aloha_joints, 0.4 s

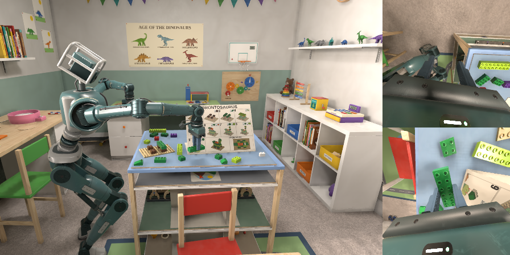R joints 105 39 -122 48 -66 81 -3, 593 -413 83, 0 0 -100, -12 99 0, 30. L joints 123 66 -112 131 -74 89 -58, 328 251 132, -1 1 -100, 87 -49 -1, 54. Torso joints 258. Base. Camera 114 -1513 584, 36 88 -31, 93 -38 0
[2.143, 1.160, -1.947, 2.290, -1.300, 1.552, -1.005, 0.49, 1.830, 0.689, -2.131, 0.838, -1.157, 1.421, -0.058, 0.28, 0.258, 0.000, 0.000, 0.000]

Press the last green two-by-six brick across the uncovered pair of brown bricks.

[2.143, 1.160, -1.947, 2.290, -1.300, 1.552, -1.005, 0.49, 2.046, 0.885, -2.146, 1.441, -1.259, 1.432, 0.128, 0.00, 0.258, 0.000, 0.000, 0.000]
